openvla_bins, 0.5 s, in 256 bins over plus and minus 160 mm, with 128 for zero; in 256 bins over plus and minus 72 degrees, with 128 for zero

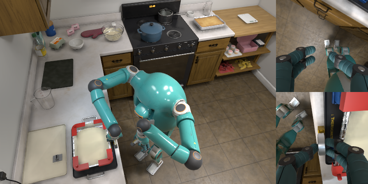R -159 308 1331, -12 39 91, -97 16 -20, 12, tips 0 -15 146, 12 13 147, -12 14 147. L 22 334 1215, -2 67 74, -61 -59 52, 27, tips 0 22 146, 12 -21 146, -12 -21 147. Base. Camera 2187, 0 -66 -75

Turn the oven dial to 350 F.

126 112 111 128 127 127 44 128 125 128 128 132 128 128 130 128 128 128 128 128 128 128 53 128 128 128 128 128 128 128 128 128 128 128 128
